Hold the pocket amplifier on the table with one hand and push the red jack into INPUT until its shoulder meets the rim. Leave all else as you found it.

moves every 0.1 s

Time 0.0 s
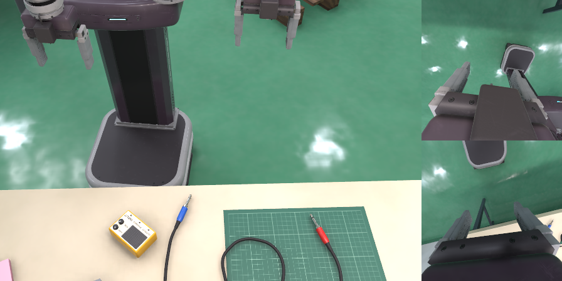C551 R420645418499600501600501491094e394543464 L526631419500600499400500509094e488538465

R499499501 L499499501
B502499503
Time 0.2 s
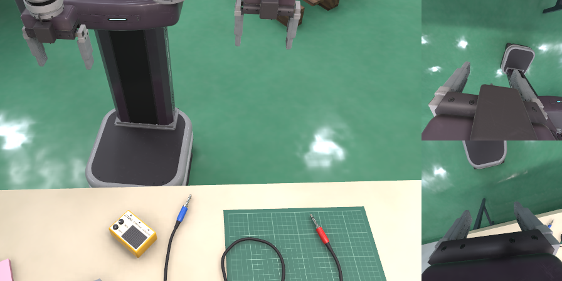C551 R420645418499600501600501491094e394543464 L526631419500600499400500509094e488538465

B507498510
B514497520
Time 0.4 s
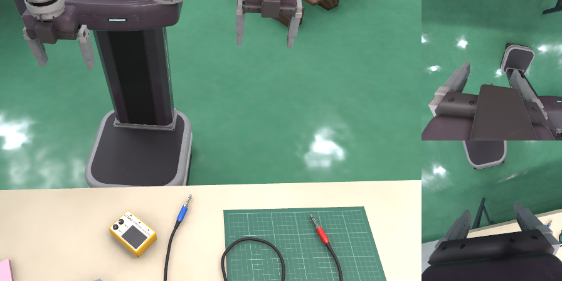C551 R421645416499600500600501493094e394543463 L527631420500600499400500507094e488538464

B521495530
B528493539
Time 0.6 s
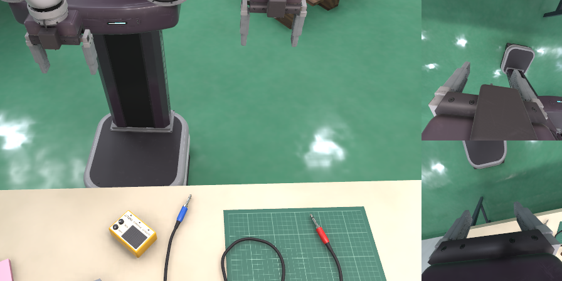C551 R424645411499600500600501498094e394543457 L529631420500600499400500502094e489538463

B534492548
B539492556
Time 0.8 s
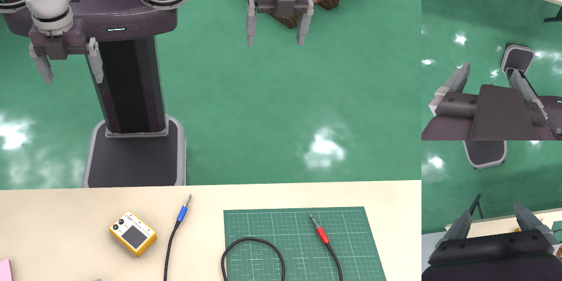C551 R428645403499600501600501506094e395543448 L533631420500600499400500494094e489538460

B544491563
B549490569
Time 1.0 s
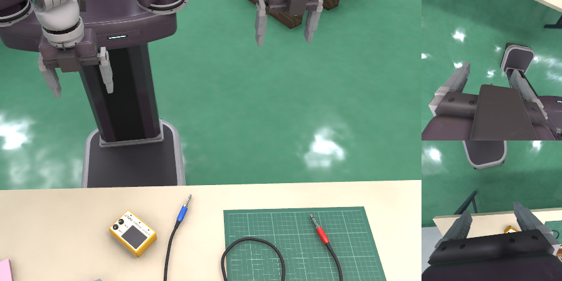C551 R436645394499600500599501516094e398543436 L538631422500600499401500484094e490538457

B552490573
B553490575
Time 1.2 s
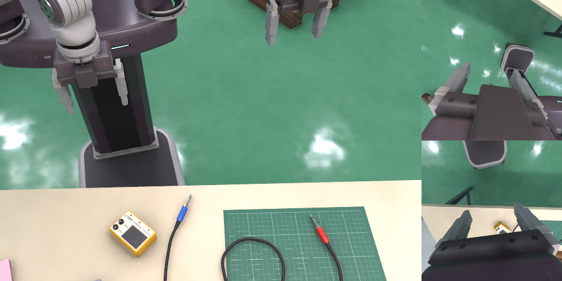C551 R445645384499600500596501527094e403543422 L543631424501600499404500472094e492538454

B555489578
B555489577
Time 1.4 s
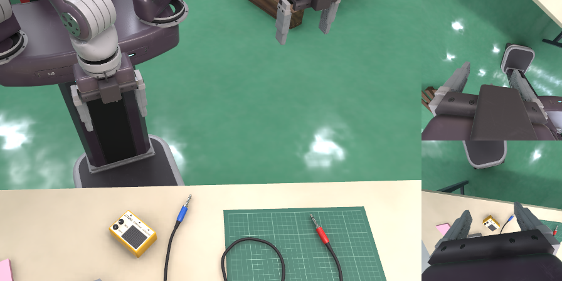C551 R456645376499600500592501539094e409543408 L549631427501600499408500461094e494538450

B555489577
B552490574
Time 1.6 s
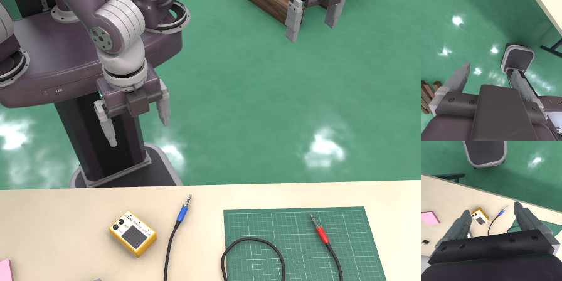C551 R467645368499600500587501549094e417543394 L554631430501600500413500450094e496538447

B550491571
B547491567
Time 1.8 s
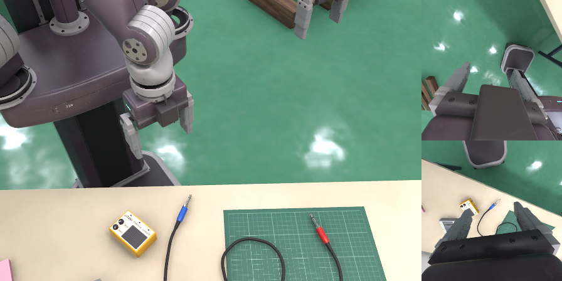C551 R479645363499600500581501559094e426543383 L558631434501600500419500441094e499538444

B543491561
B537492552
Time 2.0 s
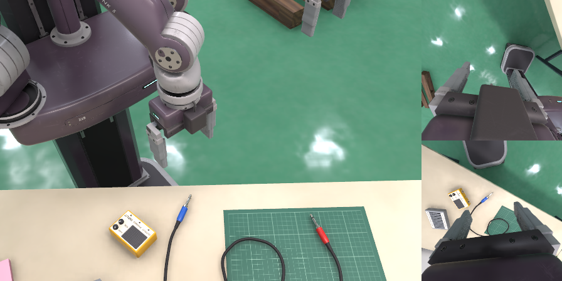C551 R489645359499600500575501566094e435543375 L561631437501600500425500434094e502538442

B532493546
B525494536
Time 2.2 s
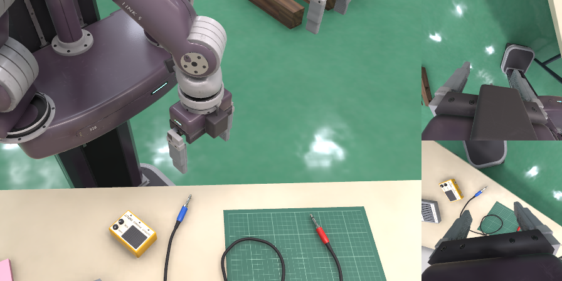C551 R496645357499600500571501571094e442543369 L563631440501600500429500429094e504538441

B519495527
B512497517
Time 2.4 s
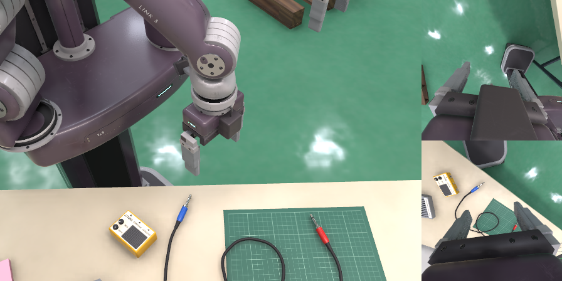C551 R500645357499600500568501573094e447543365 L564631441501600500432500427094e505538440

B505499507
hold
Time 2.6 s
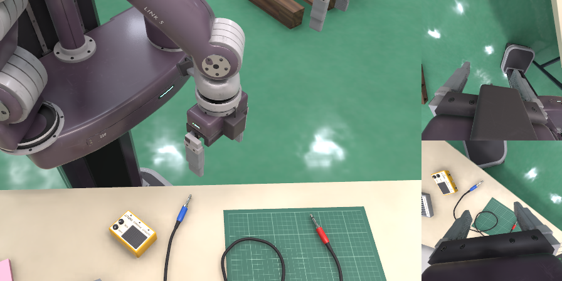C551 R501645357499600500568501574094e448543364 L564631442501600500432500426094e505538440

hold
hold
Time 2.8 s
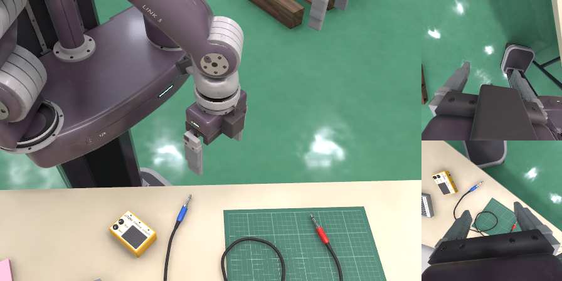C551 R501645357499600500568501574094e448543364 L564631442501600500432500426094e505538440

hold
R494502497502504502500 L498504488500509500460
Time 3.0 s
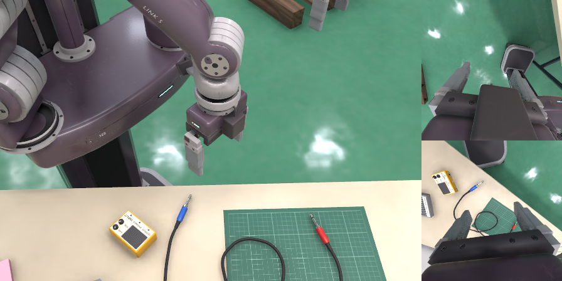C551 R501645357499600500568501573094e448543364 L564631441501600500431500428094e506538440

R488505495504509503500 L497508477500519500460
R484507493505512504500 L496511470500526500460
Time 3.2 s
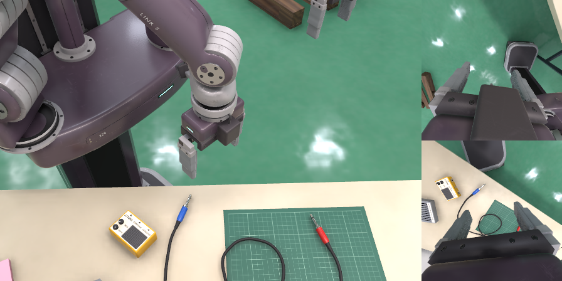C551 R498647355496600504574500567094e448544363 L564634435500600500419500441094e506538438

R483508493506514505500 L495513466500529500500
R483509493506515505500 L496513464499530500500
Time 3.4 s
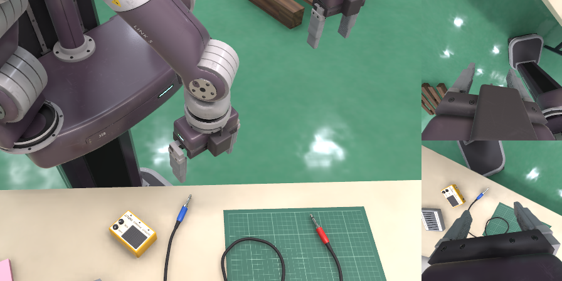C551 R495648354493599508580500561094e449544361 L563636429500600501410500456073e508539435

R483508493506515504500 L496513464499530500471
R483508493507514504500 L496514465499530500500
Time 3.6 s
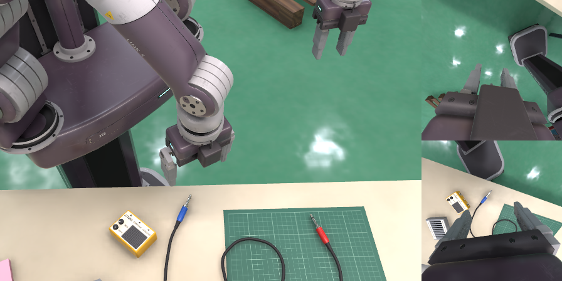C551 R491651352491598515588500548094e449545359 L563640419500600501401500483044e510540432

R483508493507514503500 L495514465499531500500
R483508493507515503500 L496514464499531500500
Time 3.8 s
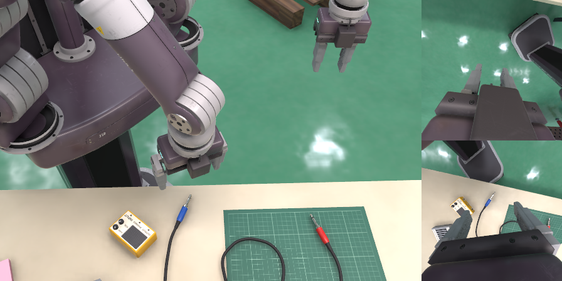C551 R487653351491597522592500538094e449545356 L562644411500600501400500507044e512542429

R483508493507515503500 L496514463499532500500
R483508493507514502500 L495514464498531500500
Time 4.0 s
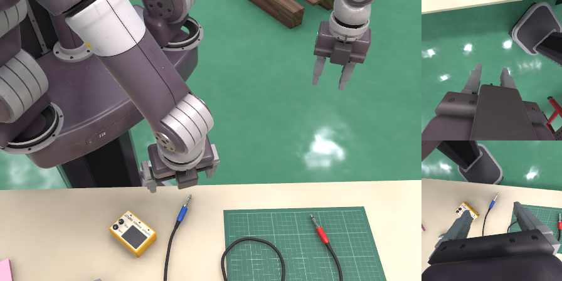C551 R484655349492595529596500527094e448546353 L561647403499600501405499531044e514544424

R483508493508514502500 L495514464498531500500
R484508493508514502500 L496514464499531500500
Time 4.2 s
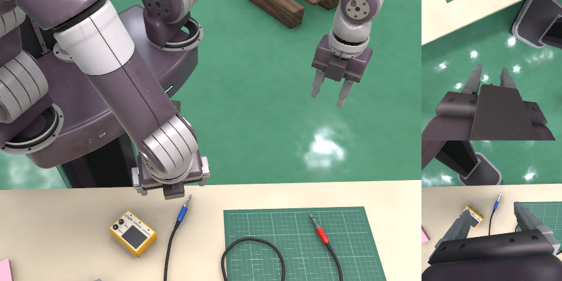C551 R480657347494593536599500516094e448547349 L560650395499600500415499553044e516546420

R485508493507515501500 L497514464499531500500
R485508493507515500500 L496514464499530500500
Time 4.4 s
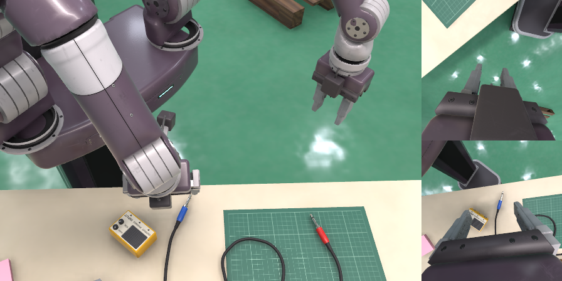C551 R477659346498591541600500504094e447548346 L560654387499600501430499571044e518549415

R485507493508514500500 L496514465499530499500
R485507493508514500500 L496514465499531499500
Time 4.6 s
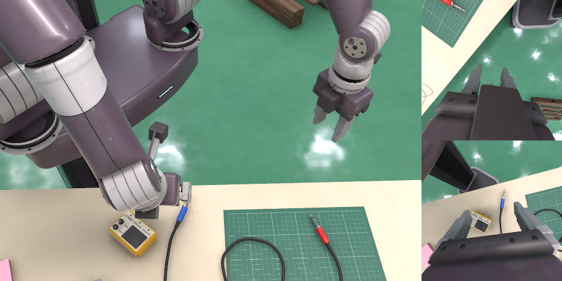C551 R474660344503588547600500493094e446549342 L559657379500600501448499586044e519552410

R485508493507514500500 L496514464499531500500
R486508492507514499500 L497515464499531500500
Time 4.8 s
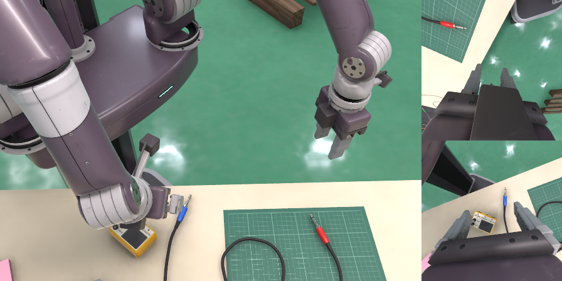C551 R471662342509585551598500482094e444551338 L558660371500600501470499595044e520555404

R486508492507514498500 L497515465499531500500
R486508492507515498500 L496514465499531500500
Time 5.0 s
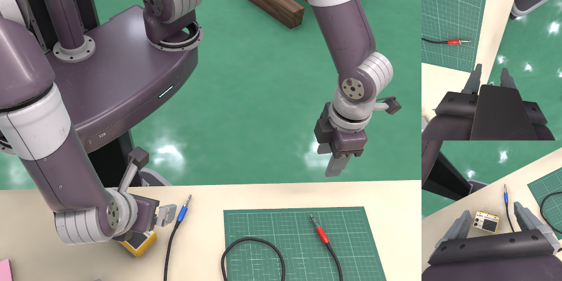C551 R468664340517582555596500471094e442553333 L558664363500600501494499600044e521559399

R486507493507514498500 L496514465498530500500
R486507492507514497500 L497514464498531500500
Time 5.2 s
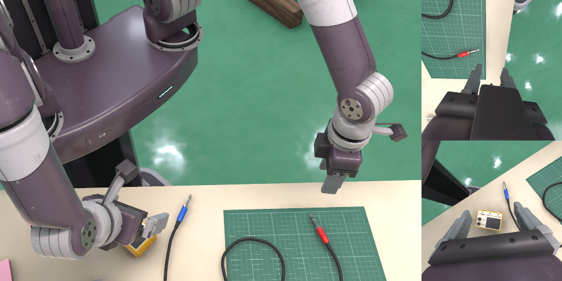C551 R465666339525578557592500460094e439555329 L557667355500600501517499598044e521564394

R487507492507514497500 L498514465499531500500
R487507492506514497500 L497514465499530500500
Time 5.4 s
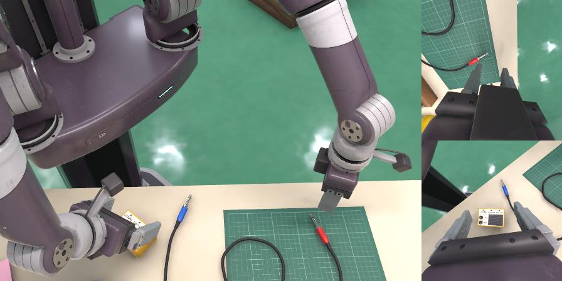C551 R463667337531575558588500453094e435558324 L556670349500600501535499594044e522569389

R487507492506514496500 L497514467499529500500
R489506493505512496500 L498511472499525500500
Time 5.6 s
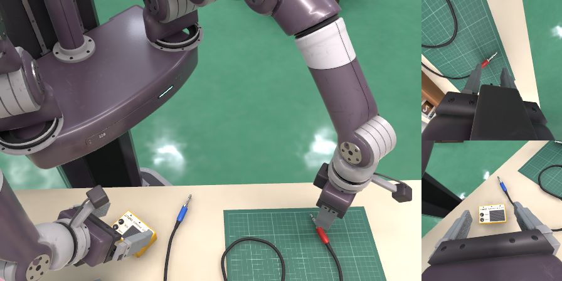C551 R460669335542570558581500441094e430561320 L556673340500600501559499581044e522575384

R492504496503509498500 L499508479499519500500
R496502498 L500505490499510500500
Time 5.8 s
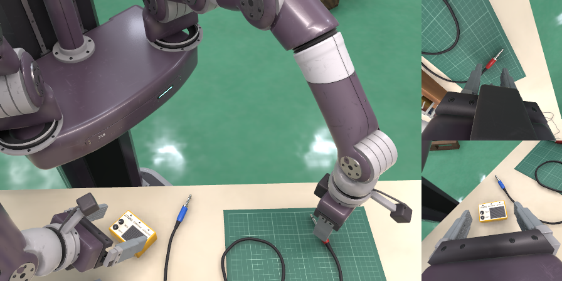C551 R458670334547568557577500437094e427563317 L555675336500600501568499573044e522579381

R499500501500501500500 L500501498
hold
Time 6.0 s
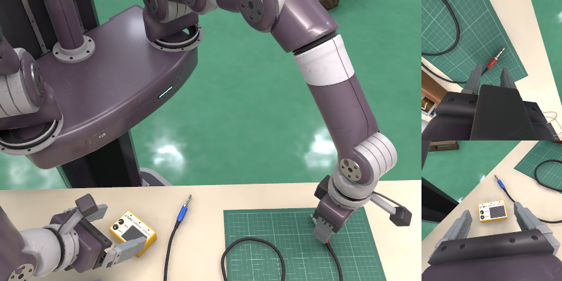C551 R458670334547568557577500436094e427563317 L555675335500600501569500573044e522580381

hold
hold
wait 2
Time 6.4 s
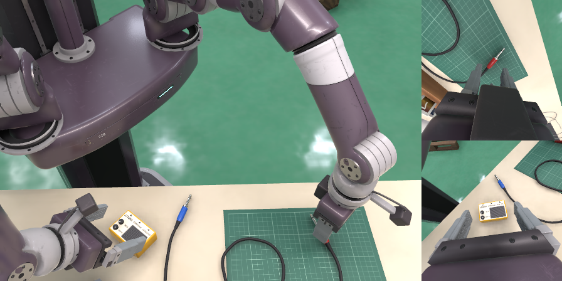C551 R458670334547568557577500436094e427563317 L555675335500600501569500573044e522579381

hold
R500499502 L500498502
hold
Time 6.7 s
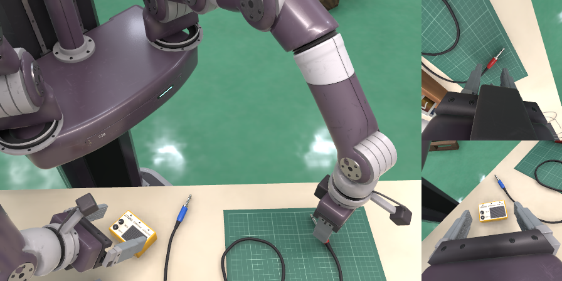C551 R458670334547568557577500436094e427563317 L555675335500600501569500573044e522579381

hold
L500499501
hold
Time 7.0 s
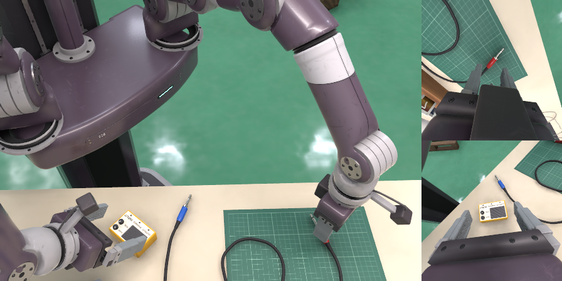C551 R458670334547568557577500437094e427563317 L555675336500600501569500573044e522579381

R501502503 L500503501
R503508507 L500509500499501500500
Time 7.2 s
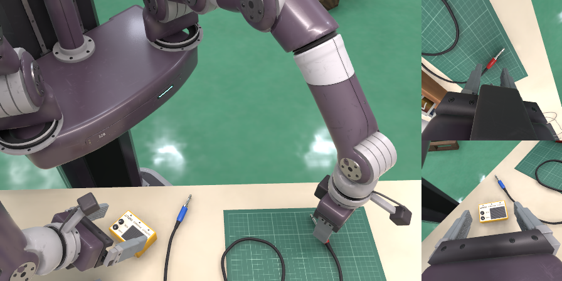C551 R458671334547568557577500436094e427563317 L555676336500600501569500573044e522580381

R505515509 L499514499
R506519509 L499517500
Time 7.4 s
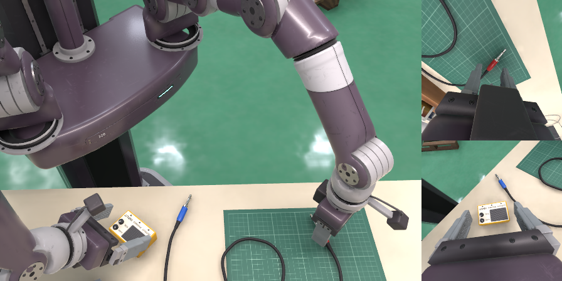C551 R460675337546568557577500437094e429566315 L555680335500600500569500572044e522582380

R506520509 L499517500
R505518507 L499515501
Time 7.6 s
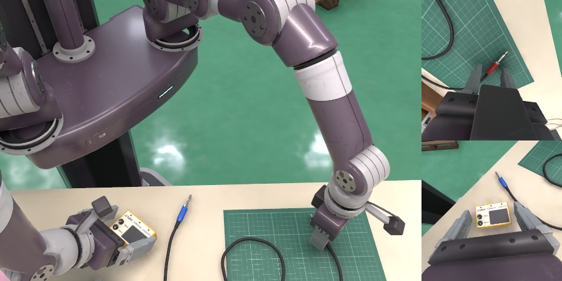C551 R461680338546568557577500437094e431570314 L555684335500600500569500572044e523584379

R503514506 L499511501
R502508504 L500506501
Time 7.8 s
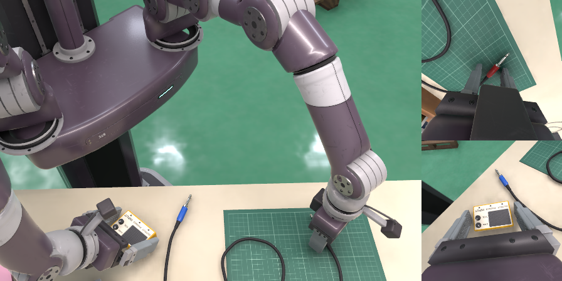C551 R462683339546568557577500437094e432574313 L555686335500600500569500572044e523586379

R501504503 L500503501
hold
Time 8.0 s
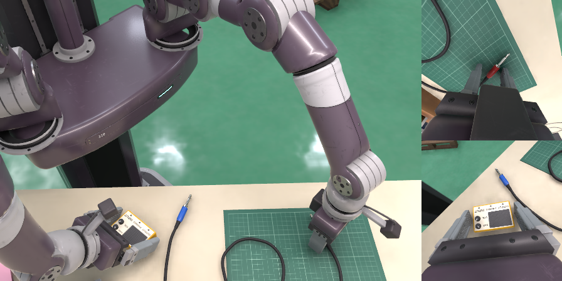C551 R462683340547568557577500437094e433575312 L555686335500600500569500572044e523587379

hold
hold
R500499500500500500460 L500501502500500500460
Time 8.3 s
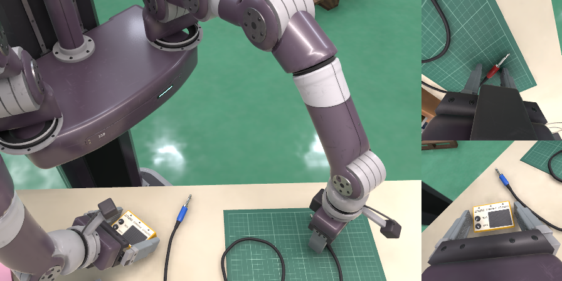C551 R462684340547568557577500437094e433575312 L555686335500600500569500572044e523587379

R500499500500500500460 L500501502500500500460
R500499501500500500460 L500501502500500500473
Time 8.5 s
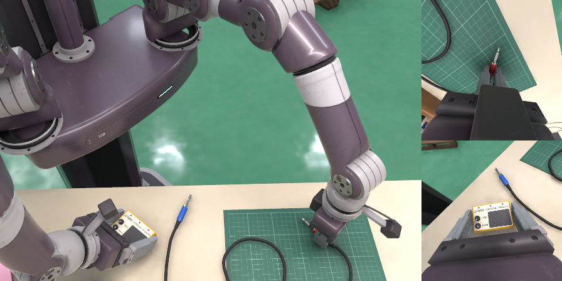C551 R462683339546568557577500437083e433575312 L555686335500600499569500572012e523587379

R500499501500500500490
R500499501500500500490
R500499501500500500490
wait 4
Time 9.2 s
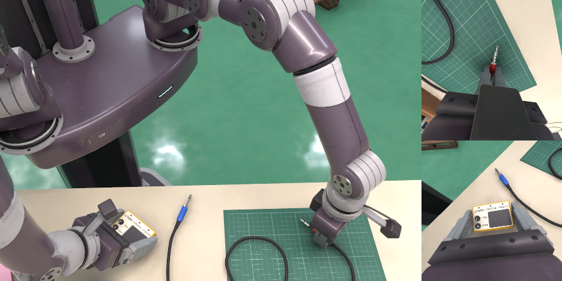C551 R462683339546568557577500437083e433575312 L555686335500600499569500572012e523587379

R500498501 L499489502500498500500
R500496501 L496476502500495500500
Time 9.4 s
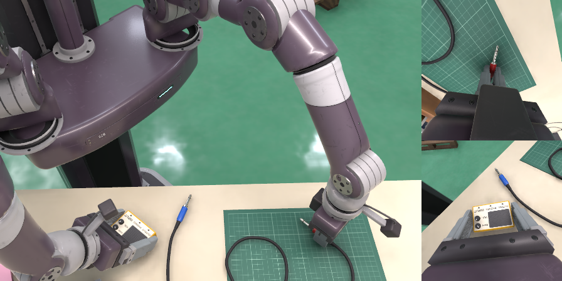C551 R462683339546568557577500437083e433575312 L555685335500600499569500573012e523585379

R500494501499501500500 L488463503500488500500
R499494501499503500500 L479457507501481500500
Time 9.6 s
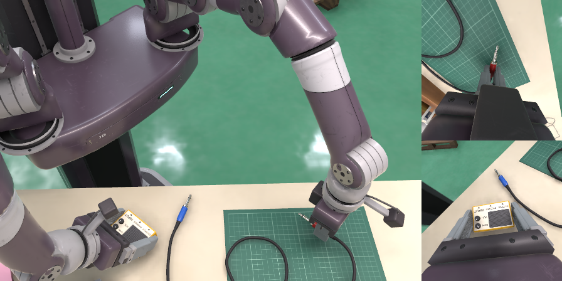C551 R462682339547568556577500436083e433573313 L553677335500600499562501578012e521579381

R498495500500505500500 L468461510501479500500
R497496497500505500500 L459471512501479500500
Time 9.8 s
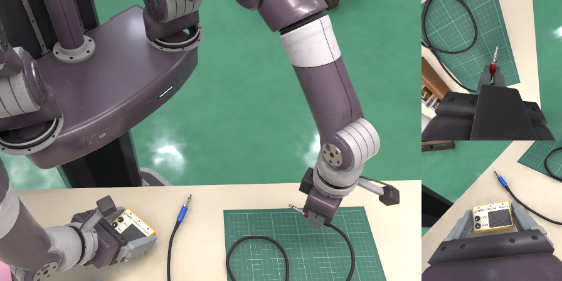C551 R462681339549568554574500433083e431572313 L546669337501600499549500587012e515570383

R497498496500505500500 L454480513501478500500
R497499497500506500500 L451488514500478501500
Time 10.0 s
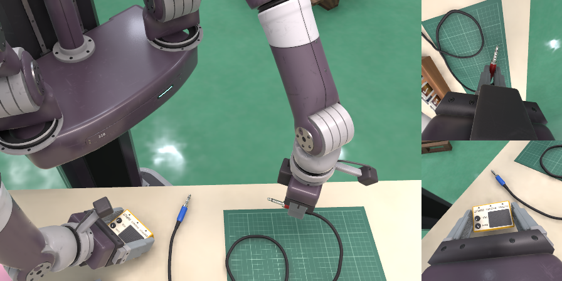C551 R461681338551568553572500430083e430572313 L536664340501600499534500594012e509563386

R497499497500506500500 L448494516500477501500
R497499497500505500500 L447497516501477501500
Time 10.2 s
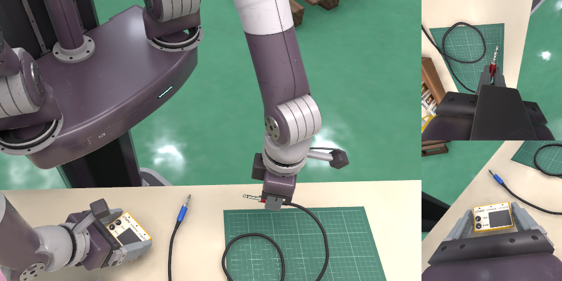C551 R461681337553568550568500427083e428572313 L525663343501600499517501599012e503558388

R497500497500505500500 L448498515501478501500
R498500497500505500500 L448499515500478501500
